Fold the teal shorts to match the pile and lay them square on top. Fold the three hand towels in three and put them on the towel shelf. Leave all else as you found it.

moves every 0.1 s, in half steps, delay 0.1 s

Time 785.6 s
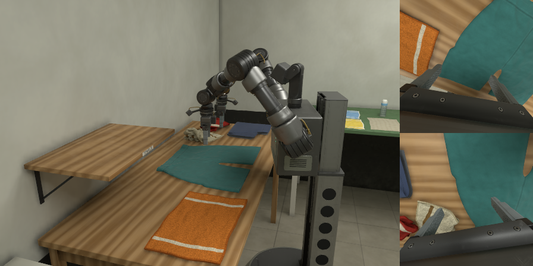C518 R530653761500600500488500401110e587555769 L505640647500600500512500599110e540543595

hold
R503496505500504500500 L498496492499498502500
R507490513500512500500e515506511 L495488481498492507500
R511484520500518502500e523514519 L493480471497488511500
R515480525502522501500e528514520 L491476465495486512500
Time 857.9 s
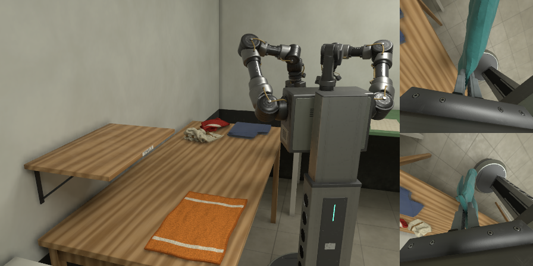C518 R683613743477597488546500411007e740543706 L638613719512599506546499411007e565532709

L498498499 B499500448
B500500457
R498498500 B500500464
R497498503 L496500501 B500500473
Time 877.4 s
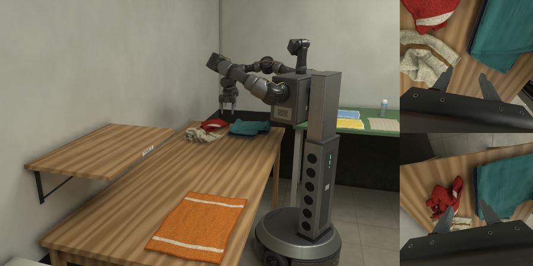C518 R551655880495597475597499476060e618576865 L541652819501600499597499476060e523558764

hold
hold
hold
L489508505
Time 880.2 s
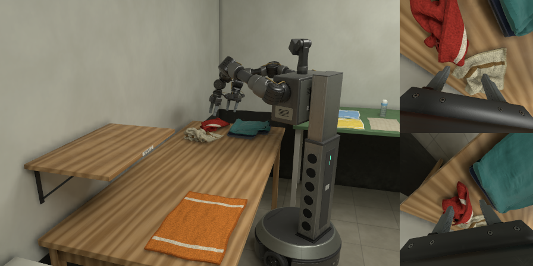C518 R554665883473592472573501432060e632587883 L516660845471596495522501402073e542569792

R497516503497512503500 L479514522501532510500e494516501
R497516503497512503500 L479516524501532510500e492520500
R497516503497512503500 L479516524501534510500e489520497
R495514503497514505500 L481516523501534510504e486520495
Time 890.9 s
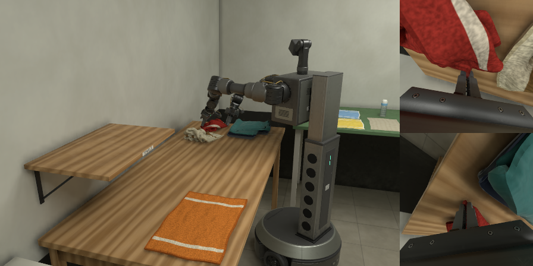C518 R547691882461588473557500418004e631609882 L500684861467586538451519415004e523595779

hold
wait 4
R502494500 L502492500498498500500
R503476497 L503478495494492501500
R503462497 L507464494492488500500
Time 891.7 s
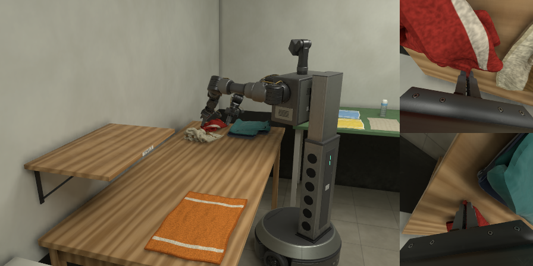C518 R547688882461588473557500418004e632608883 L501681860465587535454517413004e524594780

R503454497 L508458492492484500500
R503454495 L508458492492484500500
R503456495 L506460492492484500500
R503456495 L506462492492486500500
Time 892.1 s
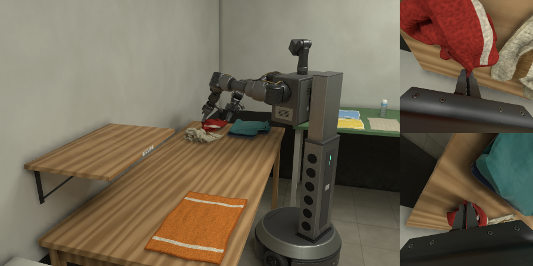C518 R548680881461588473557500418004e634603885 L502674859462588528462513408004e527588783

R503456495 L506458492492486500500
R503456495e506468507 L508458490492486500500
R503456497e506466507 L508458492492484500500
R505456497 L506460490492484500500
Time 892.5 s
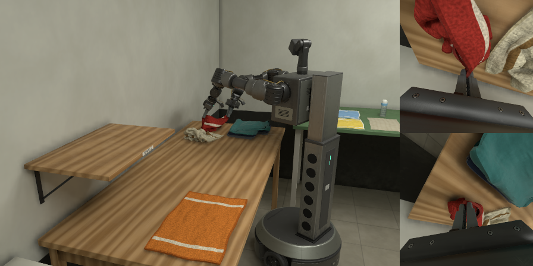C518 R548670881461588473557500418004e636596886 L504664857460590518473507404004e531583787

R505458495 L508462492492486500500
R503458495 L506460492492486500500
R503456495 L508460492492486500500
R503466495 L506468492492488502500e532474519
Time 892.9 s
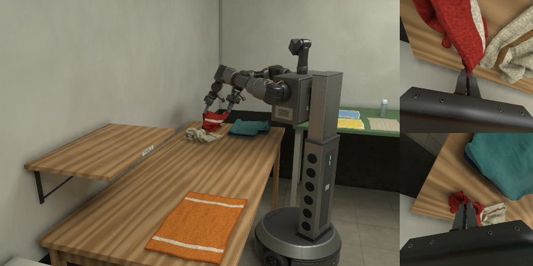C518 R549662880461588473557500418004e637591887 L505657855459591510481502402004e536579790

R501482498 L503482497496494501500e519482512
R500496500
hold
hold
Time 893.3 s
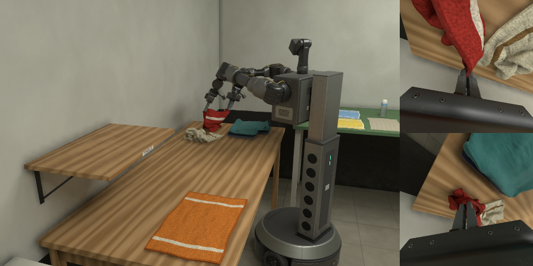C518 R549660880461588473557500418004e637590887 L505655855458591507484500401004e539576792

hold
hold
hold
R502478501508502498500 L502480500506490492500
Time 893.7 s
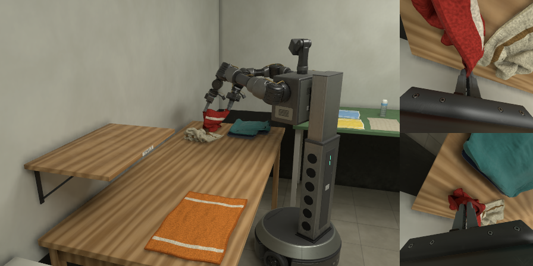C518 R549660880461588473557500418004e637590887 L505655855458591507484501401004e539576792

R507454502514504497500 L503460497512482482500e491470482
R508438500518506498500 L503446495517478477500e487460474
R510438499517506496500 L505446495517478477500e485466473
R509438502517506496500 L506446499517478477500e485470473
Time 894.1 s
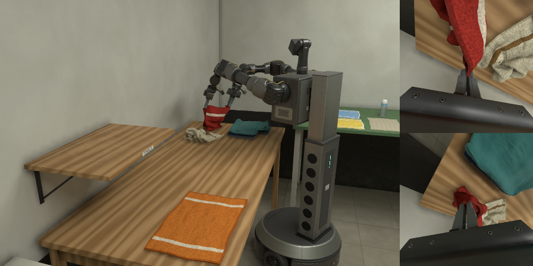C518 R551650880462591484554508416004e638581887 L506646855469595512498512401004e536570787

R507442502517506496500 L504448501515478478500e492468475
R507442502517506496500 L502448501517478477500e489468472
R507440502517504496500 L504446499517478477500e484476471
R508438500517504496500 L503446497517478477500e482482470
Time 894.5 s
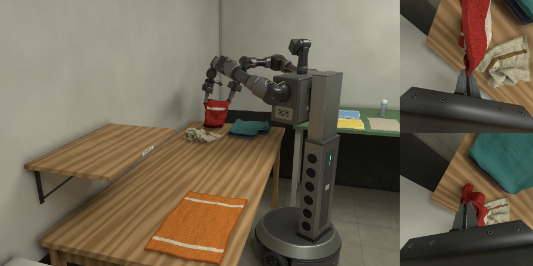C518 R552636881465594498551517416004e638571883 L507634855484597520518523404004e534564782

R508440500519506495500 L504448499517478477500e484480471
R509440502519506495500e498440468 L502448500517478477500e486476470
R507440502518506498500e499432463 L504446501517478477500e486478469
R509440502518506498500e500432459 L504446499517478477500
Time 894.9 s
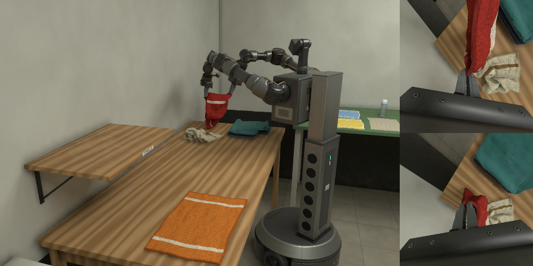C518 R554625881468594510548526416004e637559877 L507625855494596528535529411004e531560776

R509438502518506498500e499436455 L504444499515478480500
R505436505516504498500e502446460 L501440498514484490500
R503432505515500500500 L501434498511490503500
R501430506516498504500 L503432497511492510500e505456470
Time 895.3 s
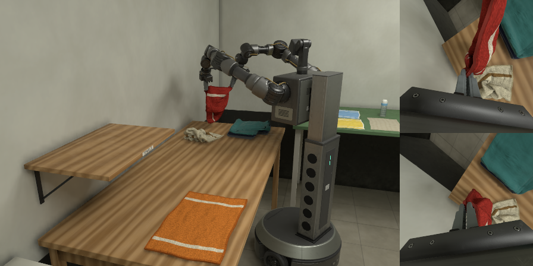C518 R555611882469592522547535419004e638547869 L508611854496592538547535419004e529556770

R504430507516498504500e516450465 L504428499509492512500e513452472
R504430507516498504500e515450461 L503428497509494512500e514456474
R503430503516498504500e514456466 L503430495509494512500
R501428504514498505500e511464470 L501430496511494512500
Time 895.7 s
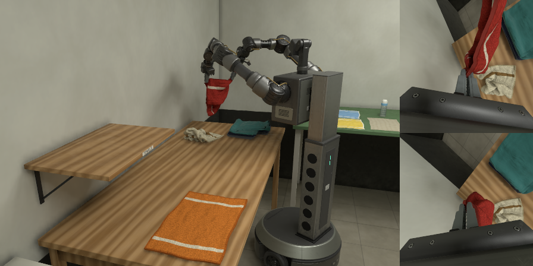C518 R555598883466589531547544423004e641538862 L508598854488589543547543423004e531547765

R500430506514498505500e511468468 L501430496511494512500
R502430508516498504500e508470467 L501430498509494512500
R501430506516498504500e508472467 L501430496509494512500
R503428505516498504500 L501428496509492512500
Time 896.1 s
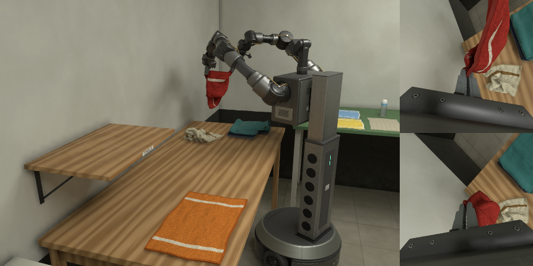C518 R556584884463585538546553429004e643532856 L508584853479585548547552429004e535540761

R501428506516498504500 L501428496511492512500
R501430506516498504500 L503430497511494510500
R503434505513498503500 L505432495509494510500e531460484
R515442502511496501500 L518442489506492509500e536456480
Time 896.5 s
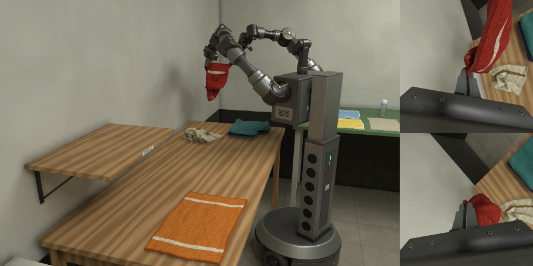C518 R556570885460579546546561435004e644527849 L509570852470580553546560435004e540533758

R528454497506494500500 L534452481504488507500e538456478
R536462495504494501500 L544462477501488504500e536462480
R536462497504494501500 L546462476499488504500e541462483
R534464497504492499500 L544466477499488504500e546462484
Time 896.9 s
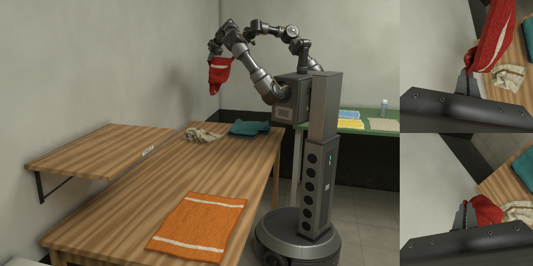C518 R563560885458577548549564440004e651522848 L518560847462577550549563440004e548525754

R534464496504492499500 L542466477501488504500e548462486
R533464494504492499500 L542464477500488502500
R533466494504492499500 L540464478500488502500
R522476497 L527476485499492502500e532480494
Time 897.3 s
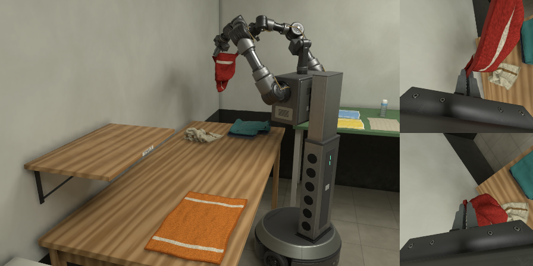C518 R569554883456576547552564444004e659518848 L525554843457577548552564444004e556519751

Le518488498
hold
L494504500
hold
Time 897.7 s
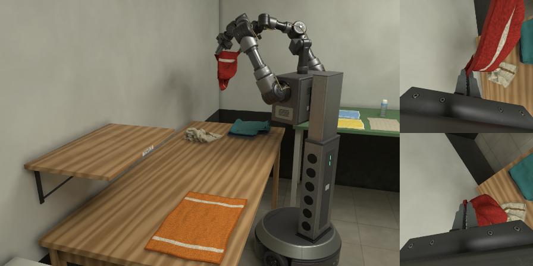C518 R570553884456577547553564444004e660518848 L526553843456577547552564444004e559517751

hold
hold
R504498501 L504496499
L502498500
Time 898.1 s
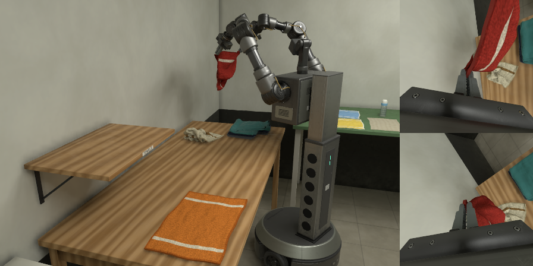C518 R570552883456576547552564444004e660518848 L527552842456577547552564444004e559517751

hold
hold
hold
hold
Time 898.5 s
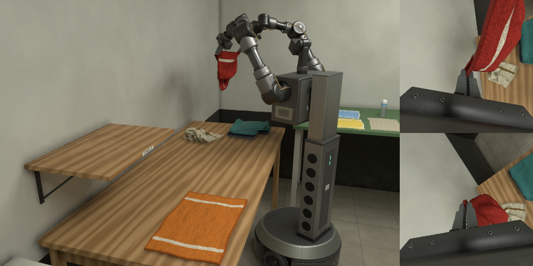C518 R570552883456576547552564444004e660518848 L527552842456577547552564444004e559517751

B499500495
B497500487
B494500477
R507498502 B491500470
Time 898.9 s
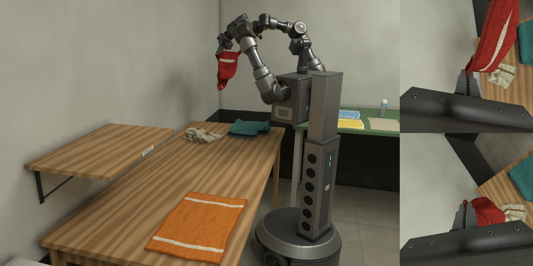C518 R575553886458577548550564442004e664518847 L530553847458577548550564442004e560517754

L506496500 B489500462
R508498500 B487500454
L502498500 B485501446
B483501439
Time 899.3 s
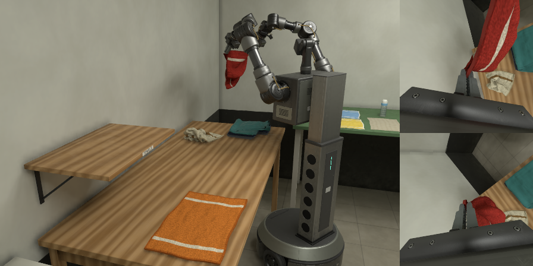C518 R603553893466577555541564435004e682517841 L552552861466577554540564435004e564517763

L504498501 B481501434
L504498499 B480501428
B479501425
R503498497 B478501421
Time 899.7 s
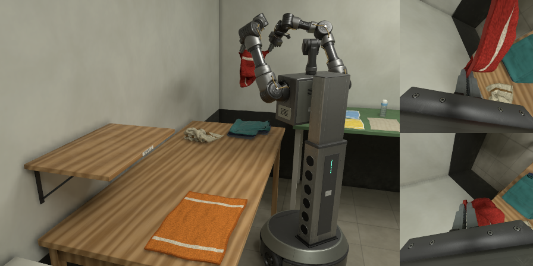C518 R640553894478576561526564428004e705517828 L583552875479577561525564428004e574517776

R502498500500502500500 B478502418
R501498498 B478502417
B478502417
B478502421
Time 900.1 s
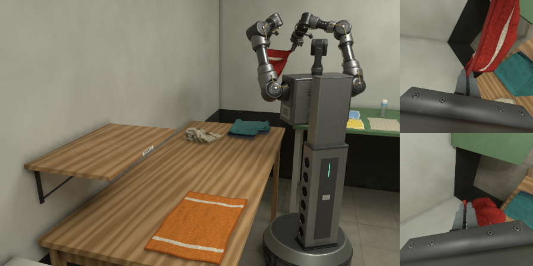C518 R681553886494576564507564424004e727517806 L621552882494577564506564424004e588517788

B479502421
B480502426
B481502430
R498500500 B482501436
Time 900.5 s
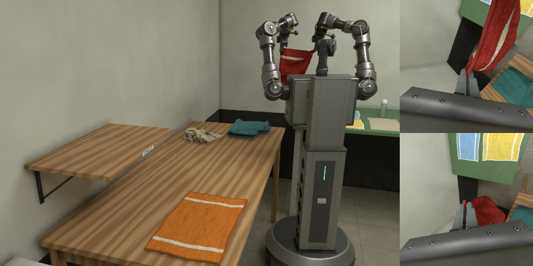C518 R711552873507576564492565424004e742517782 L651552880506577564492564424004e602517796

B484501442
B487501450
L496500501 B489501456
R497500503 B491501463
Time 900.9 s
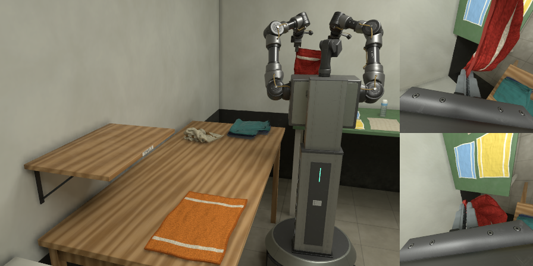C518 R732552859517576562480565426004e749517764 L674552874516577562480564426004e613517799

B493501472
R499500502 L498500500 B496501482
hold
R495502503 L494500501 B496501499
